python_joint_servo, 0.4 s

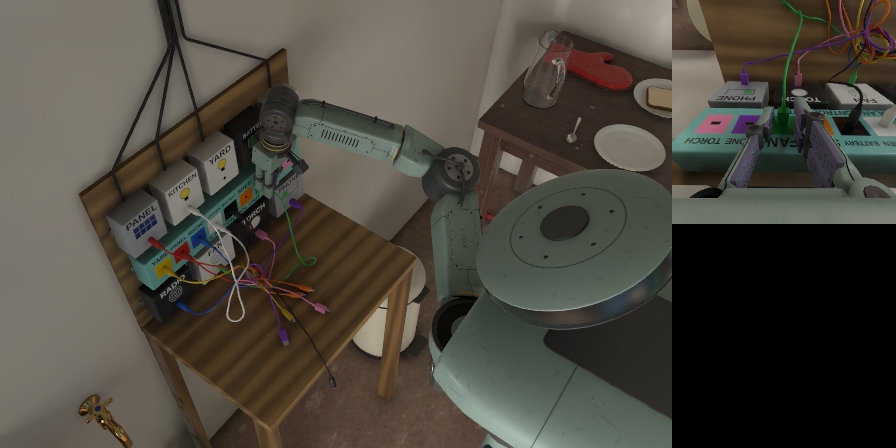R joints 59 109 -76 84 102 -95 28, 798 -133 215, 22 0 -98, 0 100 -1, 25. Torso joints 603. Base. Camera 80 568 1250, 39 -51 -77, -80 -60 0
arm.servo_j([1.032, 1.907, -1.323, 1.458, 1.779, -1.652, 0.490])
arm.gripper.move(0.025)
torso.move(0.603)
base.move(0.000, 0.000, 0.000)

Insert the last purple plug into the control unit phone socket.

arm.servo_j([1.129, 1.916, -1.154, 1.617, 1.904, -1.733, 0.239])
